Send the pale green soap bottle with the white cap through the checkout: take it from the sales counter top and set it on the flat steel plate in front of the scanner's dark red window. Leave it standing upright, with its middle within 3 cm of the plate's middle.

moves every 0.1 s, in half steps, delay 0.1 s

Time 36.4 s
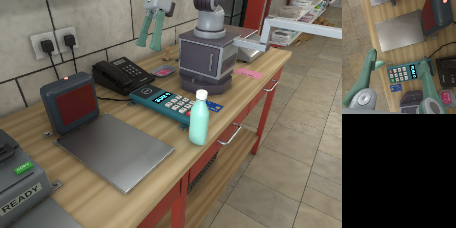C534 R484553405475591466457521588100

hold
R506498494
R516496487501500503500
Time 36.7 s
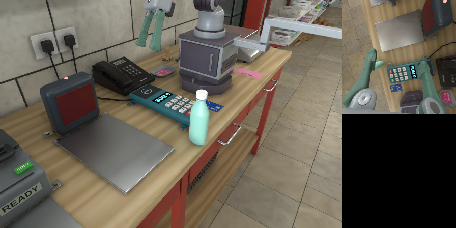C534 R484553405475591466457521588100

R528496480498498506500
R539494473499498509500
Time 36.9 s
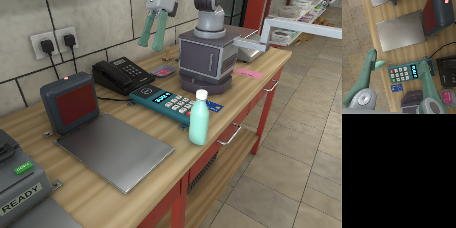C534 R486553403473590466457520588100

R547496471499498509500
R552498474499498509500
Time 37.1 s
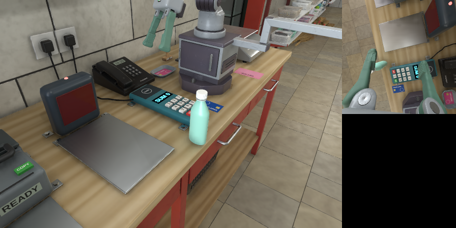C534 R491552400470589466455519587100

R556504479498498511500
R561508480498498511500
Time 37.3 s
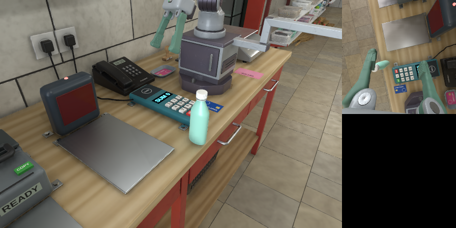C534 R497552397467588465454517587100

R565514485500498512500
R568520487498496513500
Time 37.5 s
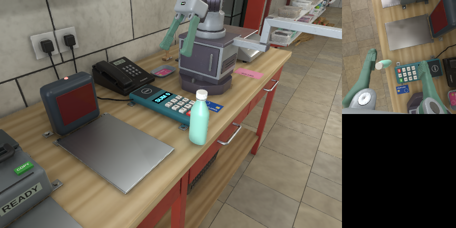C534 R504553395463586464452515586100

R570524491498496513500
R576538497497498515500
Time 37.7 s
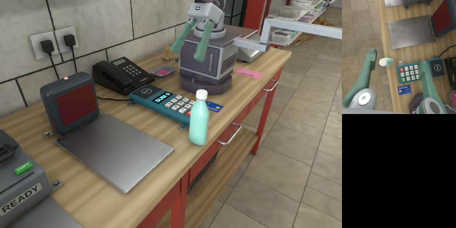C534 R512555394459583463450513585100

R581550500498496518500
R577564502497494519500
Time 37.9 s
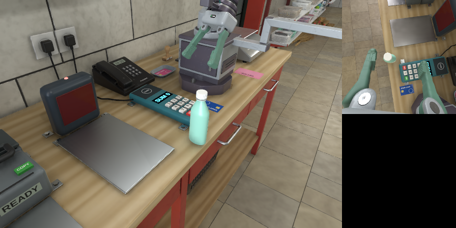C534 R521560394454580462448510585100

R565578506497496519500
R544586505497496519500
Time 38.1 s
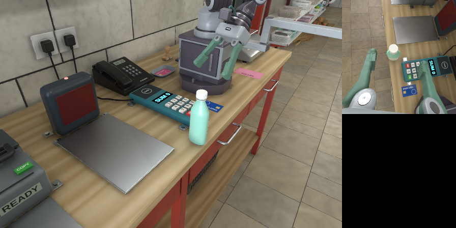C534 R529568395448575460445506583100

R526588500498496518500
R511578498498498513500
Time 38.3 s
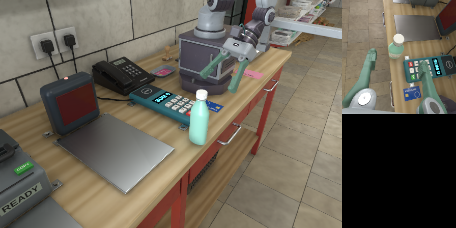C534 R533577395443571458443503582100

R501560498499498509500
R497534498499498504500
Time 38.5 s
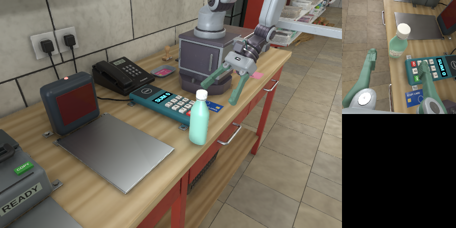C534 R534586395440567457443501582100

R498512499
hold
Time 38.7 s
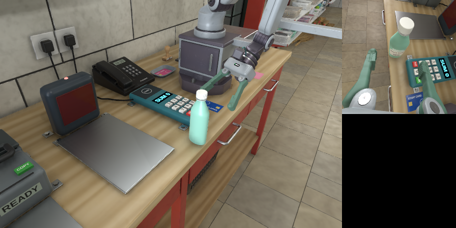C534 R534588394439566457442500582100

hold
R489506491499500502500
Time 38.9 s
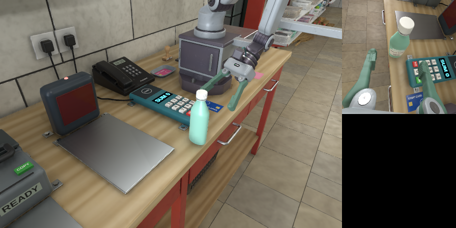C534 R534588394439566457442500582100

R479514481497500505500
R464524472495500508500
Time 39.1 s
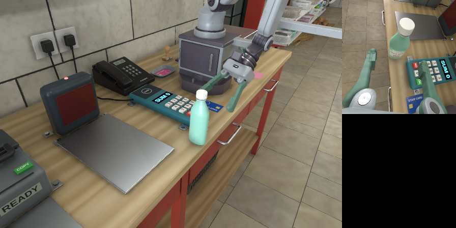C534 R532590393438565456442500582100

R455532463493500510500
R455536463496500507500
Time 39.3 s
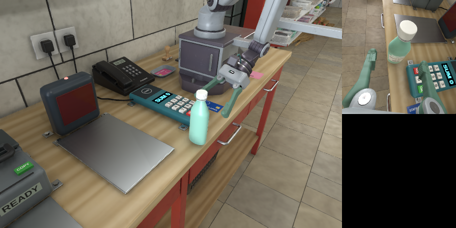C534 R528593389436562455442500582100

R459534468
R469526478
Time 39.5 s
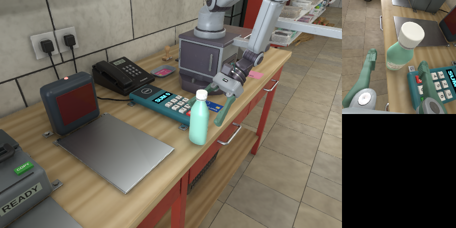C534 R523597385435560454442500582100

R480518487
R490508493
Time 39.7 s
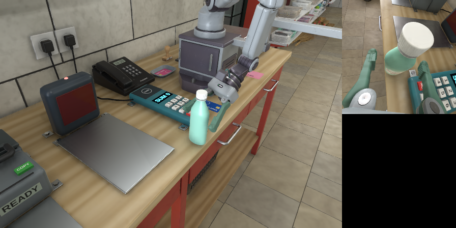C534 R520599383435560454442500582100

R497502498
hold
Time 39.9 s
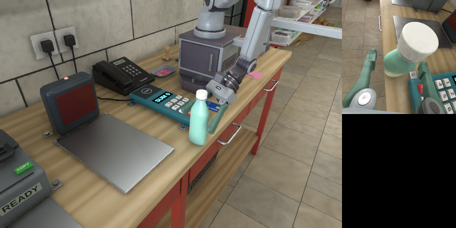C534 R519600383435560454442500582100

R500500500500500500460
R500500500500500500460
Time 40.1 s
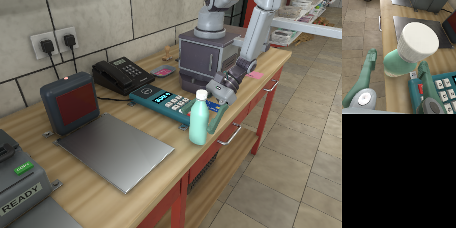C534 R519600383435560454442500582100

R500500500500500500460
R500500500500500500460
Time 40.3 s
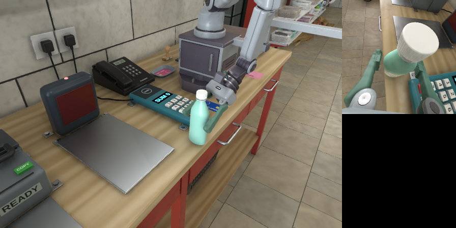C534 R519600383435560454442500582069

R502500501500500500470
hold
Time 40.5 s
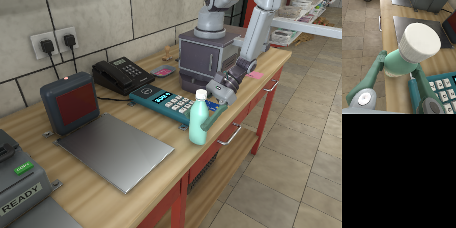C534 R519600382435560454442500582057

R500498500
R500484500
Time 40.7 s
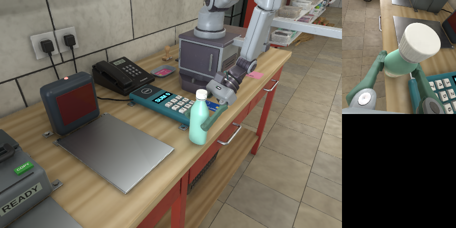C534 R519600383435560454442500582057

R500468500
R500460500
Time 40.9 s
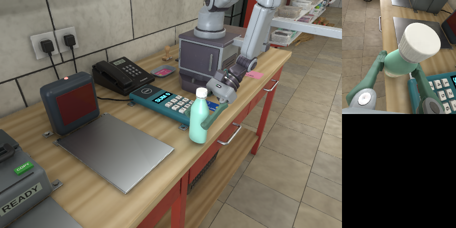C534 R519598383435561454442500582057

R500460500
R500476500
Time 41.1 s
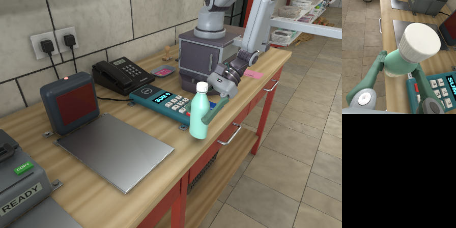C534 R519593383435560454442500582057

R500492500
R500498500
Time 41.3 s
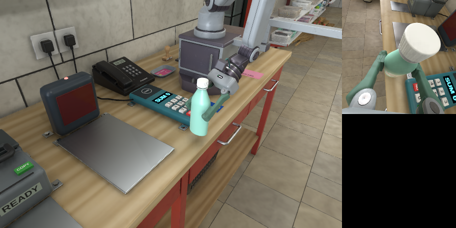C534 R519591383435560454442500582057

hold
R498500499
R482500498
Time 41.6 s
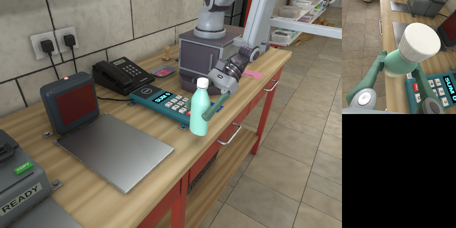C534 R519591383435560454442500582057

R462498497
R438498493500498500500
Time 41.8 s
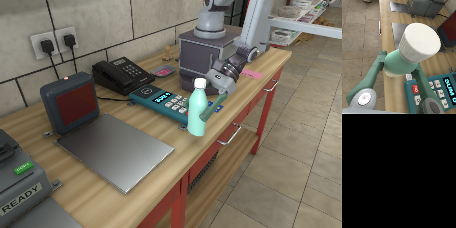C534 R515591382435560454442500582057

R417498489
R405500488500498500500
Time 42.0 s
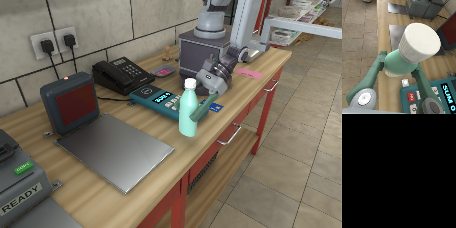C534 R508591381435560454442500581057

R402498489498496499500
R402498489
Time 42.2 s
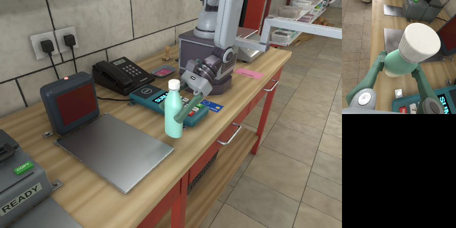C534 R497591380436561453441500581057

R403498487499498502500
R402500486
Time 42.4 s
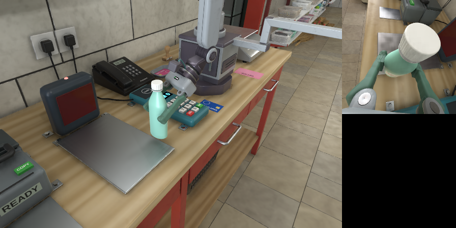C534 R486591378436560452440500580057

R402500489500498500500
R404504490500496500500
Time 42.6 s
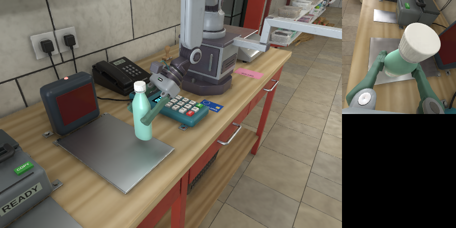C534 R475591377436560452440500580057

R411510490
R434518491
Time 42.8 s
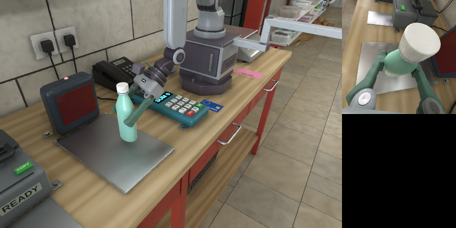C534 R465592376437560451438500579057

R458524494
R481524497
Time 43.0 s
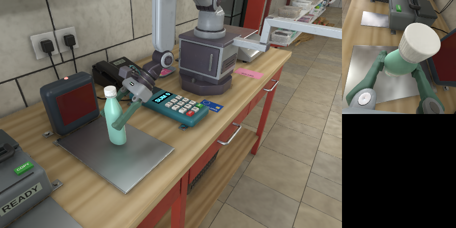C534 R458595375437560451438500579057

R497518498
R502510501
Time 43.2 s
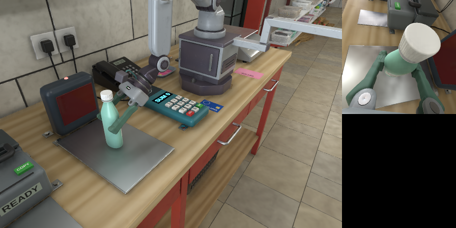C534 R456597374437560451438500579057

hold
hold
R502504501501500498540
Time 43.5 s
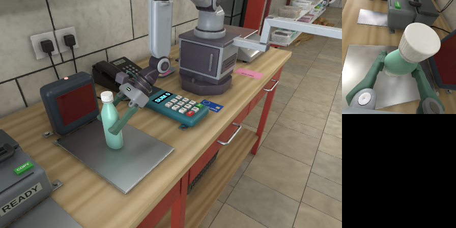C534 R457598374437560451438500579057

R502504501501500498540
R500502500500500500540
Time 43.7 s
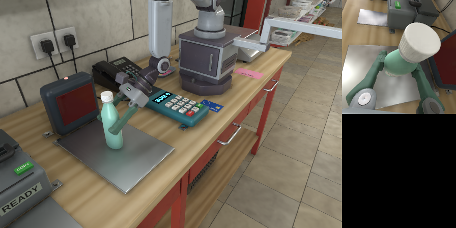C534 R457598374437560451438500579060

hold
hold
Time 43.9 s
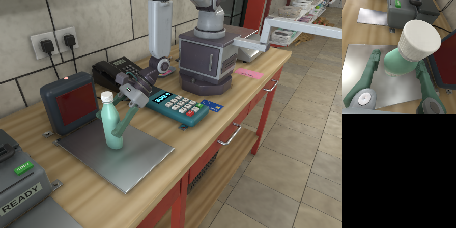C534 R457598374437560451438500579096

hold
R508494505
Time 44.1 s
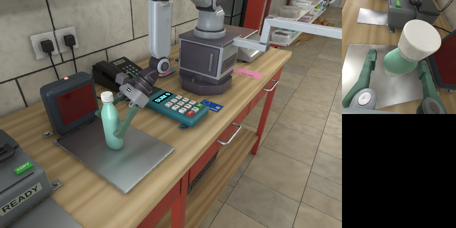C534 R457598374437560451438500579100

R521484516
R536470526
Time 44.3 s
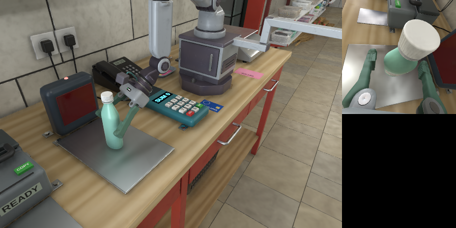C534 R457598375437560451438500579100

R551454538
R557442544
